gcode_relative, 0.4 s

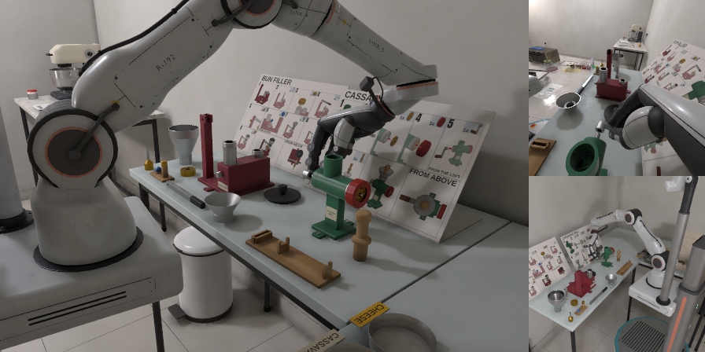R 582 66 107, -47 2 -88, -1 100 2, 0, tips 20 57 176, 32 76 178, 8 78 178, -15 61 79, -31 59 72. Base. Camera 14 -672 435, 47 81 -35, 87 -50 0

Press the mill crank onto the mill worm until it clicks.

G91 G1 X-0.3 Y-4.6 Z2.0 A0.9 B1.3 C1.4 S0.2
